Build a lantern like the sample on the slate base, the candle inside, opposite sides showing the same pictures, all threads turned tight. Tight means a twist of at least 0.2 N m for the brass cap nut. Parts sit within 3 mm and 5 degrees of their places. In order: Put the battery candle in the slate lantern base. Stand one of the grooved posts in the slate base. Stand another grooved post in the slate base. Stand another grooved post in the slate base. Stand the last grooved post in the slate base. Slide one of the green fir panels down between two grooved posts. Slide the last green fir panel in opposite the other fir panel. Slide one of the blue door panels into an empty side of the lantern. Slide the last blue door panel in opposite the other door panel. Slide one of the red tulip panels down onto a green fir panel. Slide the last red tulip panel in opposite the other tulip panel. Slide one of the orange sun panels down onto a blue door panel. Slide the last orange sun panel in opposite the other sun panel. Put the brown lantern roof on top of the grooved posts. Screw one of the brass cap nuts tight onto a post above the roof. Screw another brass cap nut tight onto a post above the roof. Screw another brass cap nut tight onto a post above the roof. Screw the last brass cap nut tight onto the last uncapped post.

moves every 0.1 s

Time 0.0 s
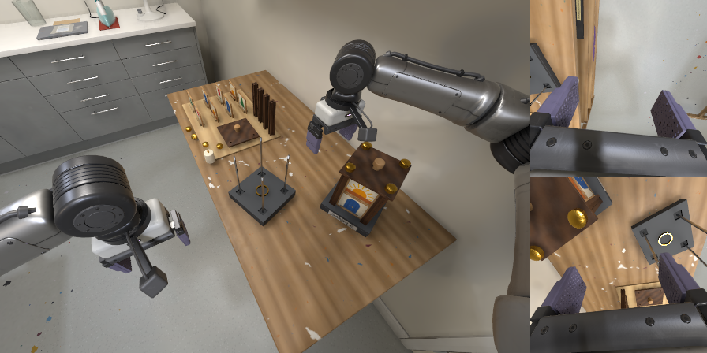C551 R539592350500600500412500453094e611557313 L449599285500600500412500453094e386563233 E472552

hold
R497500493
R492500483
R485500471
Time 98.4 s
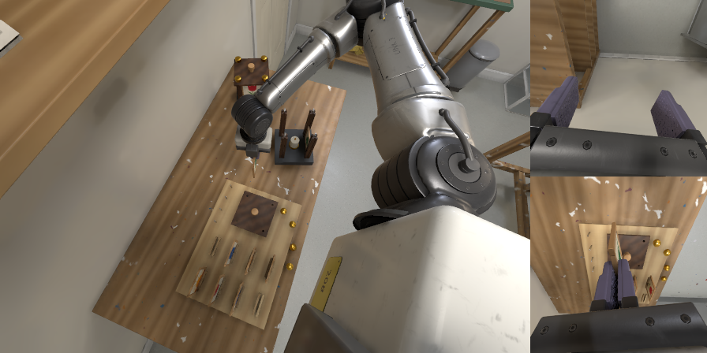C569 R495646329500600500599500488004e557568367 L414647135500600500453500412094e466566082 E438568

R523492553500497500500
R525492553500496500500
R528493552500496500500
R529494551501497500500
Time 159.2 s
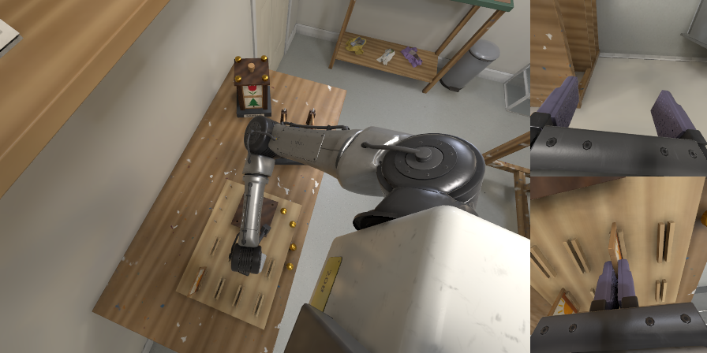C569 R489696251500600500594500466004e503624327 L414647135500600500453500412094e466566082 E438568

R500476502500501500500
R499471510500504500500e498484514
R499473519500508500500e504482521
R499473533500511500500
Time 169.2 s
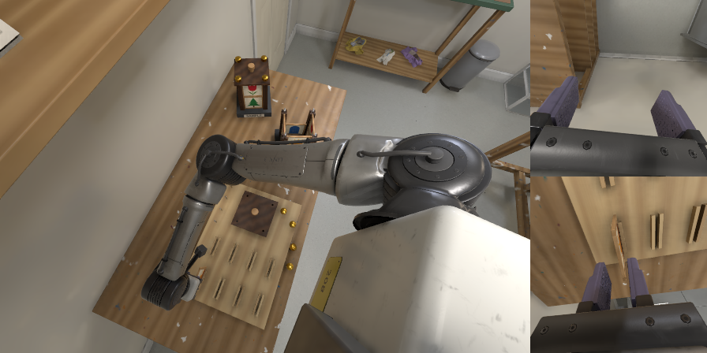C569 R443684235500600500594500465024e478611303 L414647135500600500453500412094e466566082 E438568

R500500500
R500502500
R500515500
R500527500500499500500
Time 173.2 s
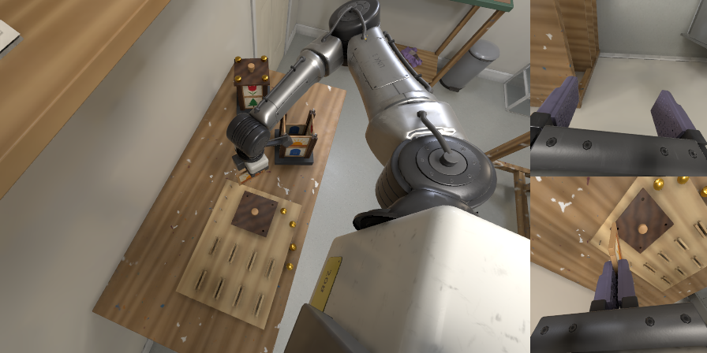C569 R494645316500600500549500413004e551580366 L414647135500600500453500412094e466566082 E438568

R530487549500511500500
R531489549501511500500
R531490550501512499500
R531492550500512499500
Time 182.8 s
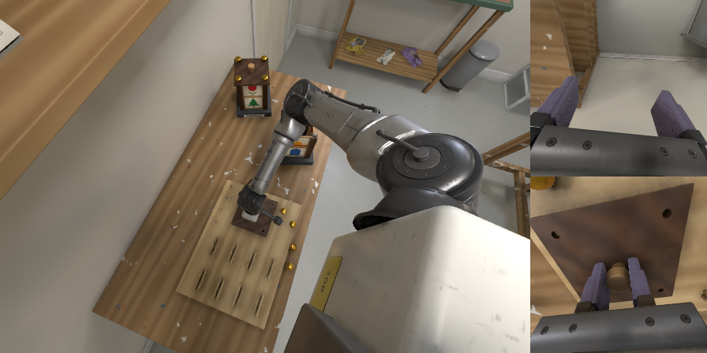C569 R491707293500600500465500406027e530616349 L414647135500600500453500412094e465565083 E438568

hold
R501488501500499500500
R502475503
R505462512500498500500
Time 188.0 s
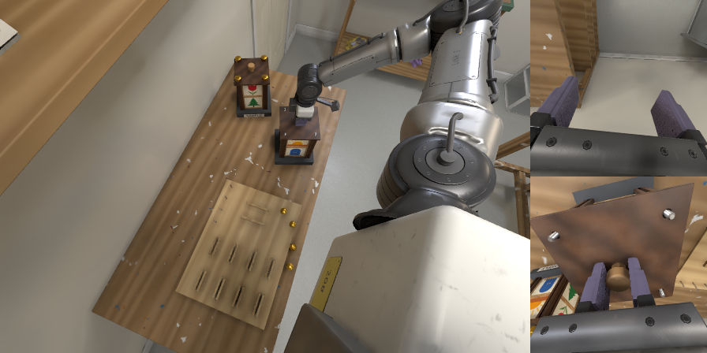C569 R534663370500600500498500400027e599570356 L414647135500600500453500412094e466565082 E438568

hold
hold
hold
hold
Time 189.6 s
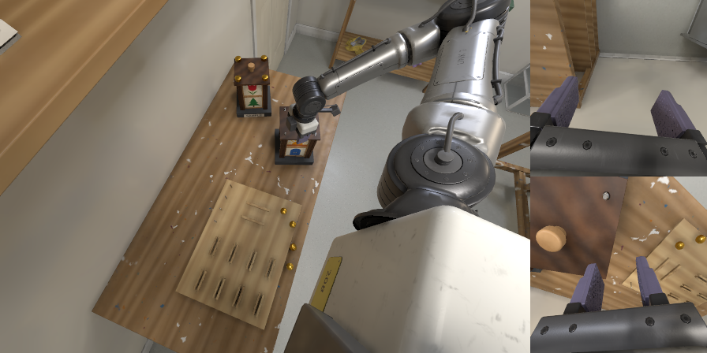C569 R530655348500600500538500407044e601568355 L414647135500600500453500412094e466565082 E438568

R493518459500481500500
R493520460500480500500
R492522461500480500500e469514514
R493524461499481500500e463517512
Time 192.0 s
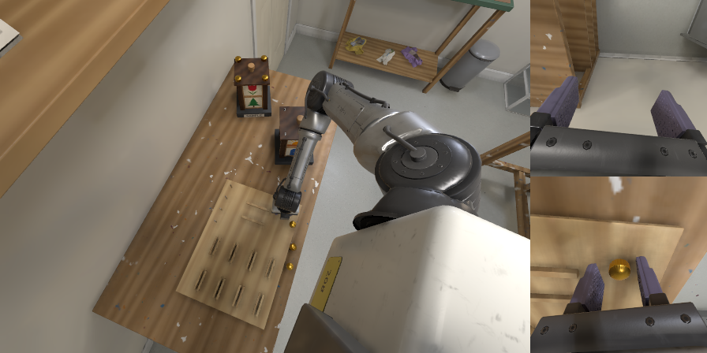C569 R520711295500600500600500491044e545613354 L414647135500600500453500412094e465565083 E438568

R500512500
hold
hold
R500499500499500500460
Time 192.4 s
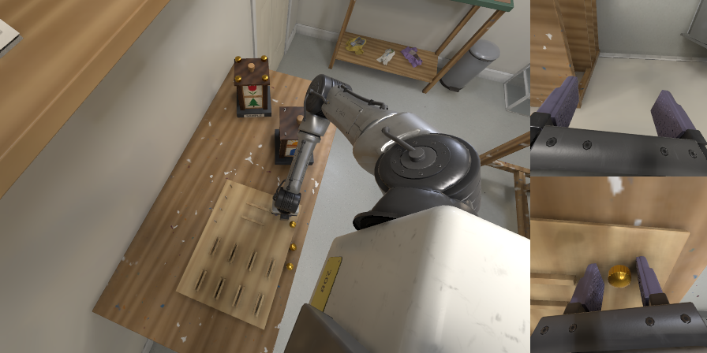C569 R519713295500600500600500491044e544615353 L414647135500600500453500412094e465565083 E438568

R500499500499500500460
R500500500500500500460
hold
hold
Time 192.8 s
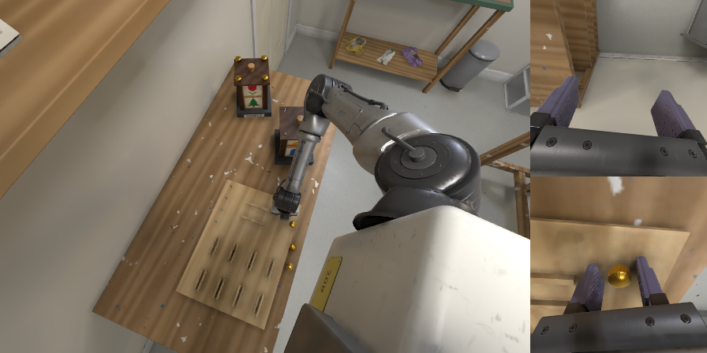C569 R519713295500600500600500491044e544615353 L414647135500600500453500412094e465565083 E438568

hold
R500500500500500500460
R500500500500500500467
hold
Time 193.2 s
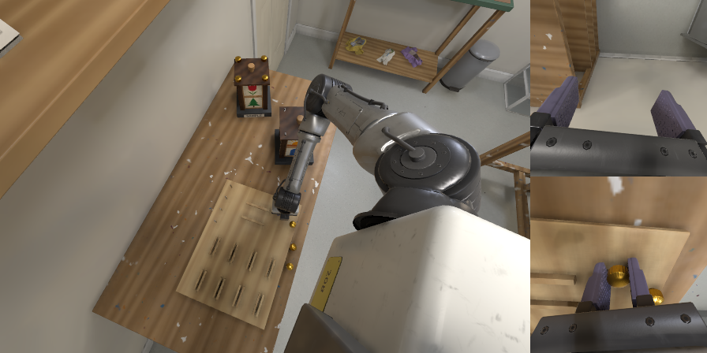C569 R519713295500600500600500491025e544615353 L414647135500600500453500412094e465565083 E438568

hold
hold
hold
R501485501500499500500
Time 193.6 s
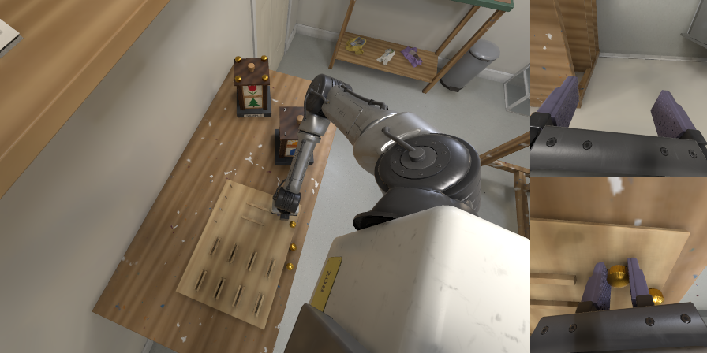C569 R520712295500600500600500491025e544615353 L414647135500600500453500412094e465565083 E438568

R502470504500498500500
R504458513500496500500
R506453521500494500500
R509452529500493500500e536458519
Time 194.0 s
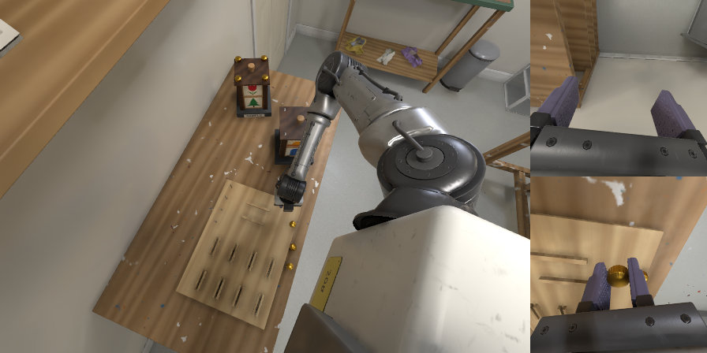C569 R521695301500600500600500497025e551604360 L414647135500600500453500412094e466565083 E438568

R510454533500492500500e544457515
R512457537500492500500e548454511
R512459539500493500500
R513462541500493500500
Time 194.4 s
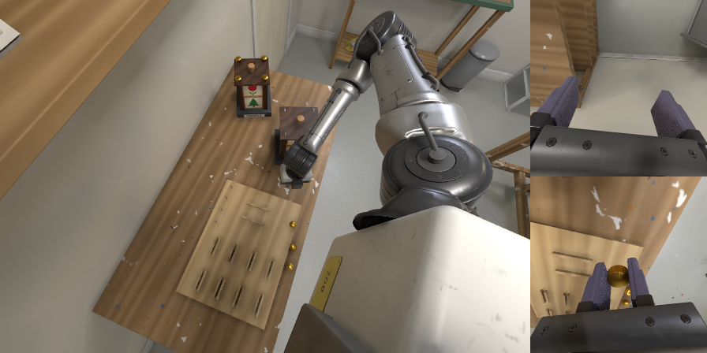C569 R526679314499600500600501507025e570585364 L414647135500600500453500412094e466565082 E438568

R514464542500493500500
R514466544500493500500
R514469545500493500500
R514472547500492500500
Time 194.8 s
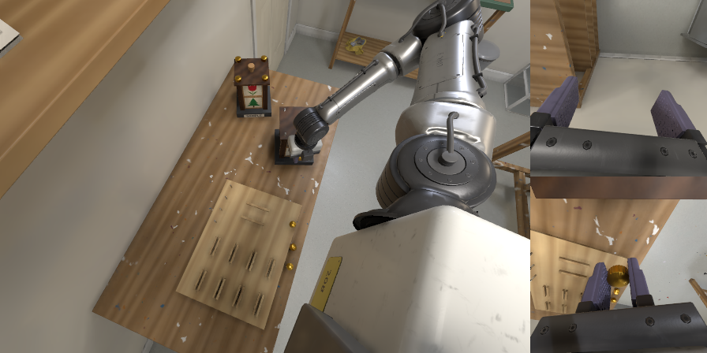C569 R531665332499600499599501517025e594572359 L414647135500600500453500412094e466565082 E438568

R515473548501492500500
R515477550501492500500
R516480551500493500500
R516485553500493499500e519496488
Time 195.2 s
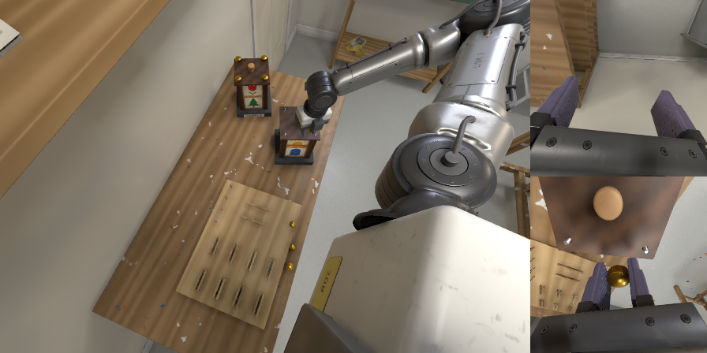C569 R538655352499600499596501527025e609567350 L414647135500600500453500412094e466565082 E438568

R517490554501492499500e512499492
R516498554501492500500e505500497
R517505552500493500500e498500501
R514510543500494500500e493501504
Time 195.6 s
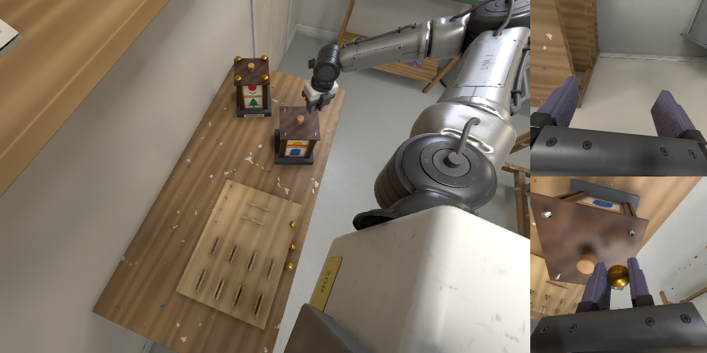C569 R546653377500600499593501538025e611567348 L414647135500600500453500412094e466565082 E438568

R510512532501495500500e492502505
R505508517e494502504
R501503506e498502501
hold
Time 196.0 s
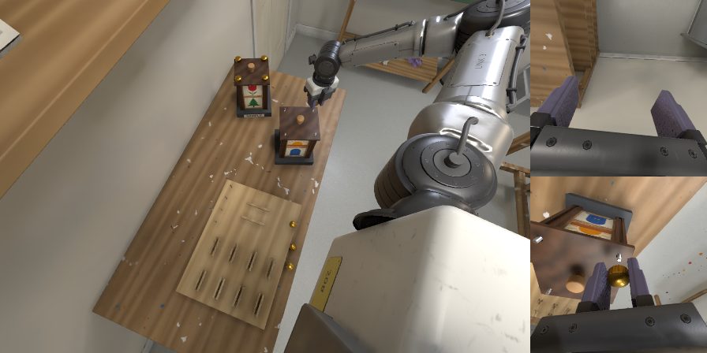C569 R548656383500600500591500541025e609568350 L414647135500600500453500412094e465565083 E438568

hold
R501507499
R501514499
R500514499
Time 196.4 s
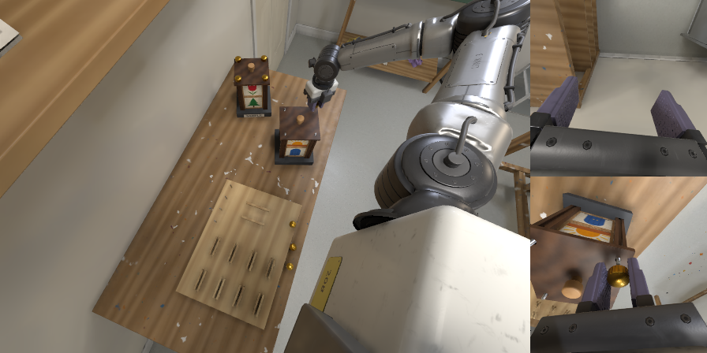C569 R548659383500600500591500541025e608568351 L414647135500600500453500412094e466565083 E438568

R500509499
R500507500
R500506500
R500505500
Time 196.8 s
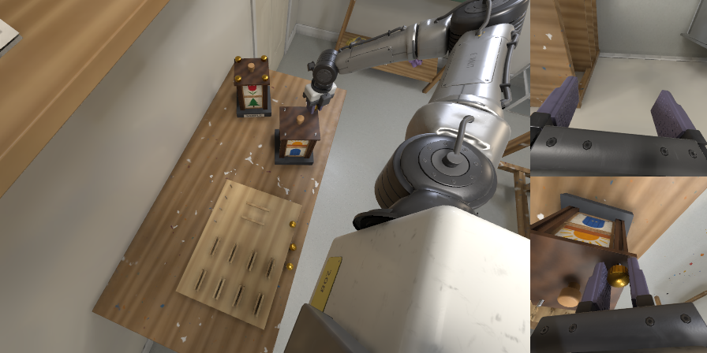C569 R548663383500600500591500541025e606568352 L414647135500600500453500412094e466565083 E438568

R500505500
hold
hold
hold
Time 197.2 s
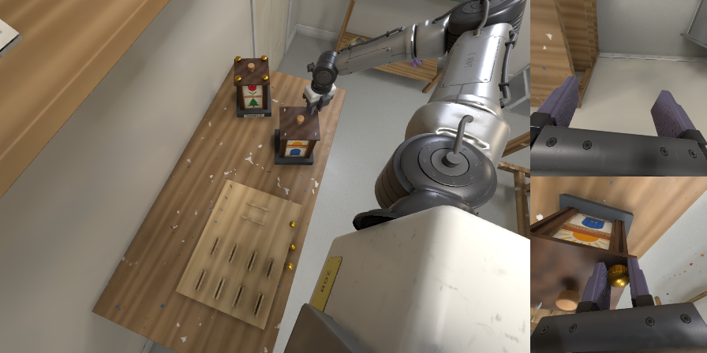C569 R548664383500600500591500541025e606568352 L414647135500600500453500412094e466565082 E438568

R500501500500523500500
R500501500500546500500
R500501500500557500500
R500501500500559500500
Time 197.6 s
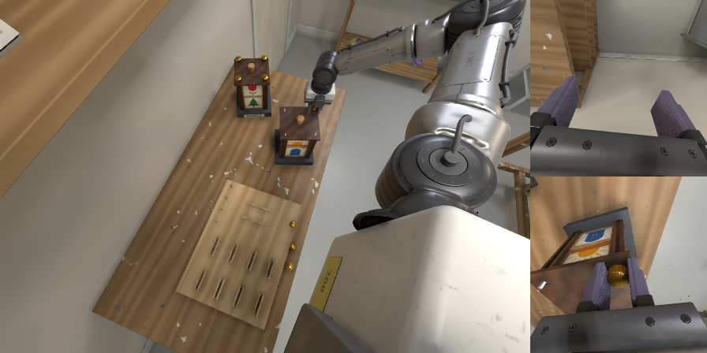C569 R548664383500600500598500481025e606568352 L414647135500600500453500412094e466565082 E438568

R500501500500559500500e501503499
R500501500500559500500
R500501500500559500500
R500501500500559500500
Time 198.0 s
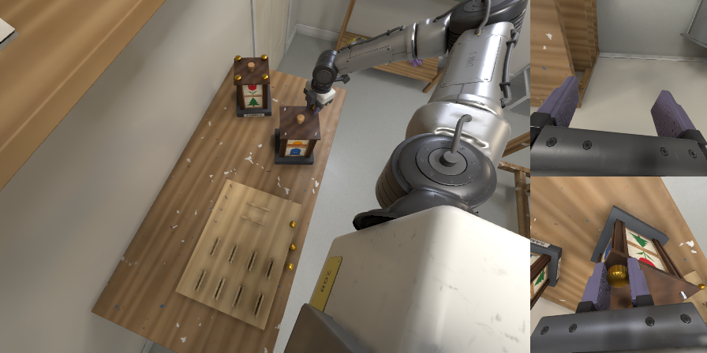C569 R548663383500600500551500414025e606568352 L414646135500600500453500412094e466565082 E438568

R500500500500559500500
R501500500500559500500
R501500499500558500500
R501500499500558500500
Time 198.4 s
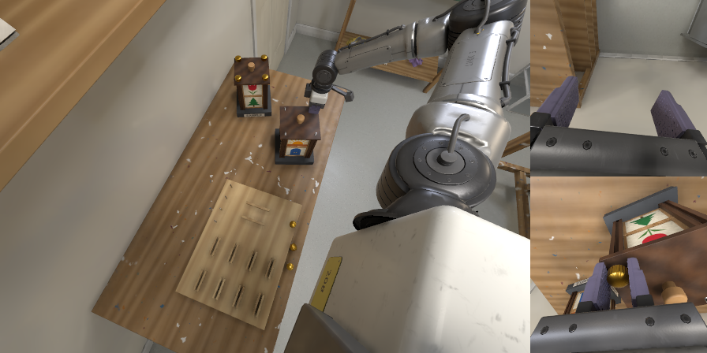C569 R548663383500600500480500402025e606567353 L414646135500600500453500412094e466565082 E438568

R501500499500559500500
R501500499500559500500
R501500499500559500500
R500500499500558500500
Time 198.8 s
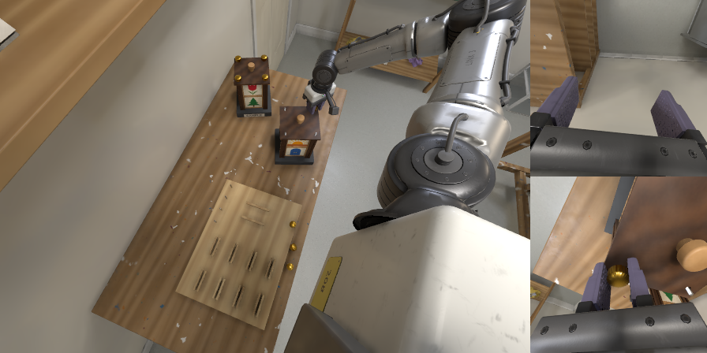C569 R548663383500600500414500449025e605567353 L414646135500600500453500412094e466565082 E438568

R500500499500559500500
R500500499500559500500
R500500499500559500500
R500500499500559500500
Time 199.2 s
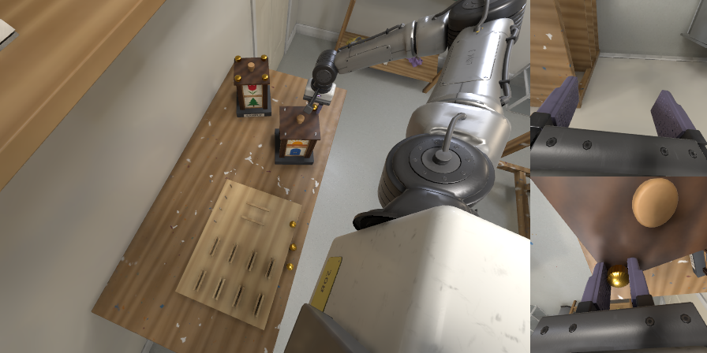C569 R548663383500600500405500530025e605567353 L414646135500600500453500412094e466565082 E438568

R500500499500558500500
R500500499500558500500
R500500499500559500500
R500500499500555500500
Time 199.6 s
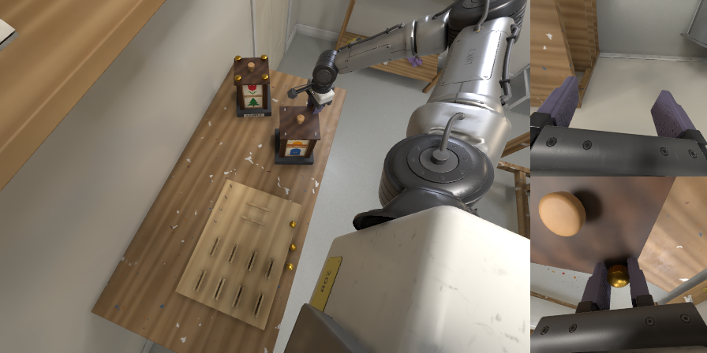C569 R548663383500600500468500595025e605566353 L414646135500600500453500412094e466565082 E438568

R500500499500535500500
R499500499500514500500
hold
hold
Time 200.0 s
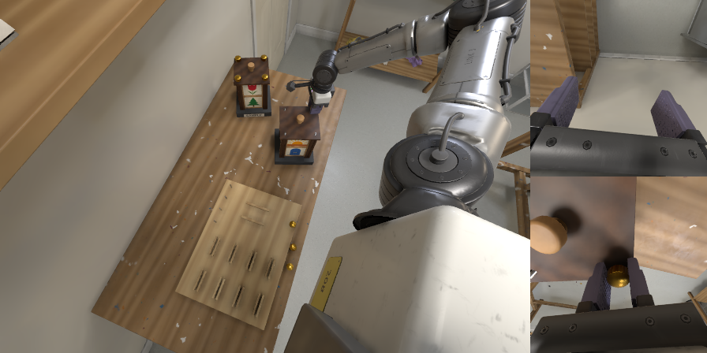C569 R548663383500600500489500599025e605566353 L414646135500600500453500412094e466565082 E438568

R500500499500502500510
R500500499500500500507
R499500499500480500500
R499500499500457500500
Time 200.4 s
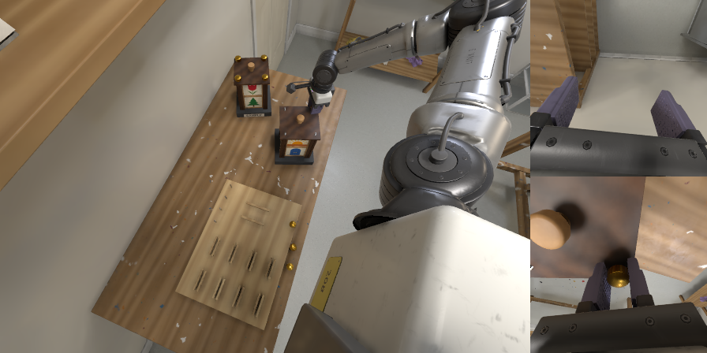C569 R548663383500600500473500596029e605566353 L414646135500600500453500412094e466565082 E438568

R499500499500444500500
R500500500500442500500
R501500501500443500500
R500500501500443500500
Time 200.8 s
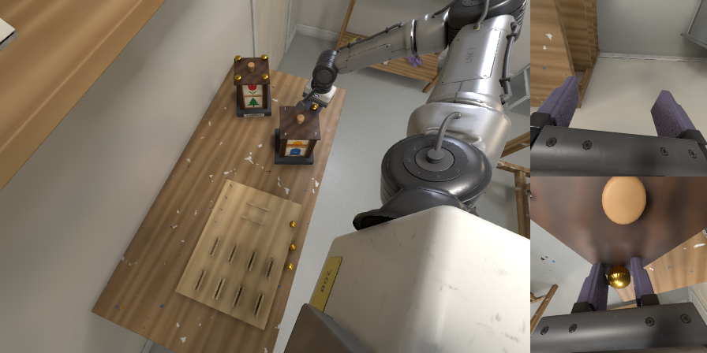C569 R548663383500600500411500546032e604566353 L414646135500600500453500412094e466565082 E438568

R500500500500443500500
R500500500500443500500e502501500
R500500500500443500500
R500499500500443500500
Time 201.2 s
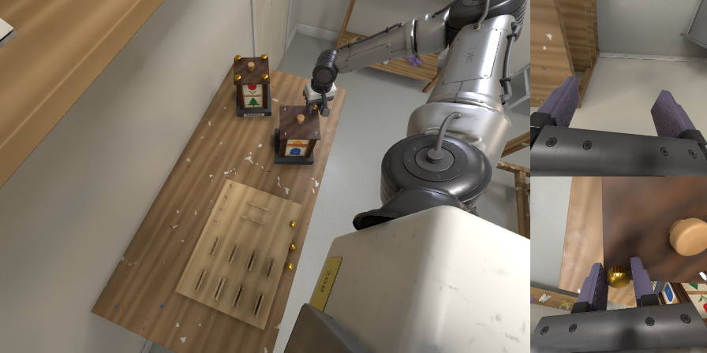C569 R548663383500600500406500467032e604565353 L414646135500600500453500412094e466565082 E438568

R500499500500443500500
R500500500500444500500
R500500500501444500500
R500500500501443500500e502501500
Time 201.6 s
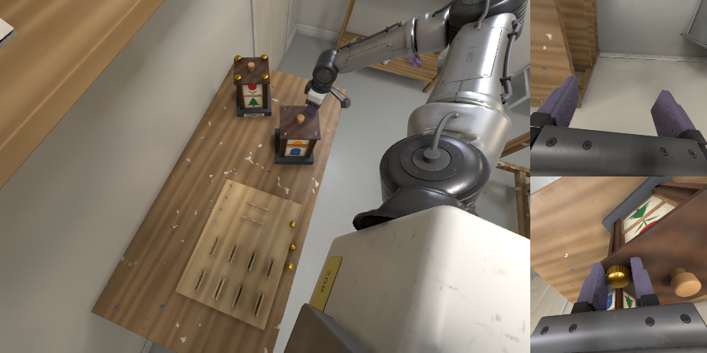C569 R548663383500600501459501409032e604565353 L414646135500600500453500412094e466565082 E438568

R500500500500443500500
R499500500500443500500
R500500501500443500500
R500500500500443500500
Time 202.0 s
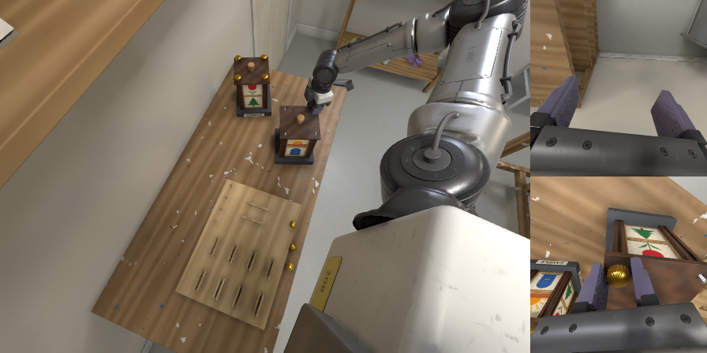C569 R548663383500600500538500408032e604565353 L414646135500600500453500412094e466565082 E438568

R500500500500443500500
R499500500500443500500
R500500500500443500500e502502500
R500499500500446500468
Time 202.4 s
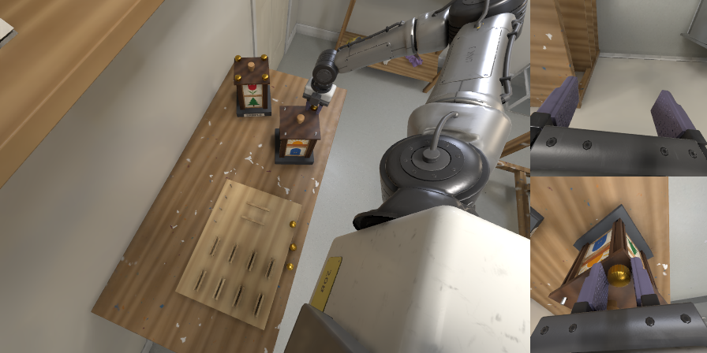C569 R548663383500600500593500464032e604565353 L414646135500600500453500412094e466565082 E438568

R500499500500463500500
R500500500500487500500
R500501500500518500500
R500500500500543500500
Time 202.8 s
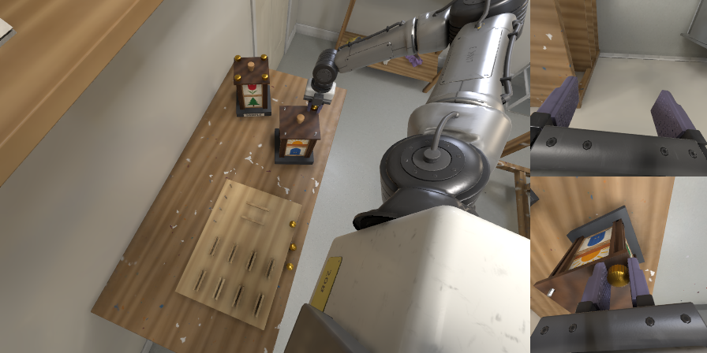C569 R548662383500600500595500468025e604565353 L414646135500600500453500412094e466565082 E438568

R499500500500556500500
R500500500500559500500
R500500500500559500500
R500500500500559500500e502502500
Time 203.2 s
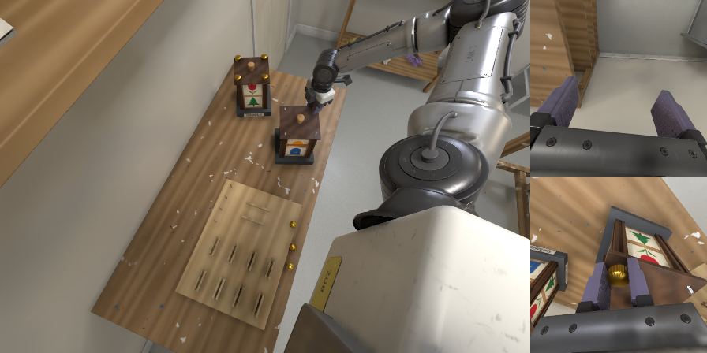C569 R548662383500600500540500408025e604564353 L414646135500600500453500412094e466565082 E438568

R500500500500559500500
R500500500500559500500
R500500500500559500500
R500500500500559500500
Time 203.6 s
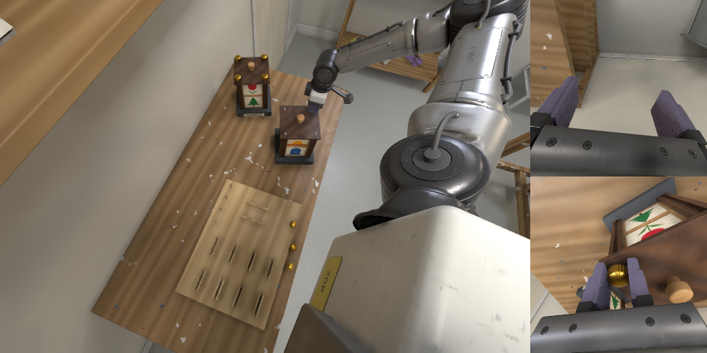C569 R548662383500600500458500409025e604565353 L414645135500600500453500412094e466565082 E438568

R500500500500559500500
R500500500500558500500
R500500500500559500500e501503499 Le500500499
R500500500500559500500
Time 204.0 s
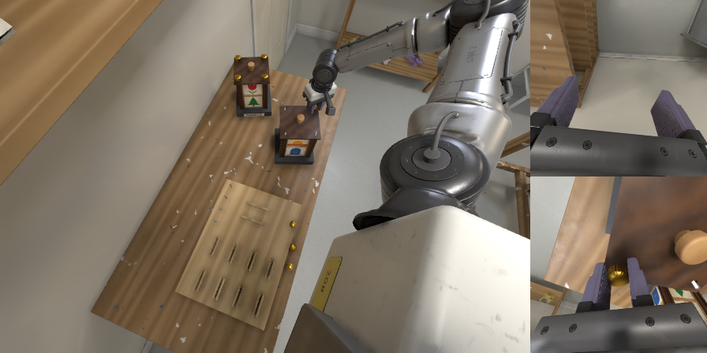C569 R547664383500600500408500460025e603567353 L413647135500600500453500412094e465567082 E438568

R500500500500559500500
R500500500500559500500
R499500500500558500500
R499500500500558500500
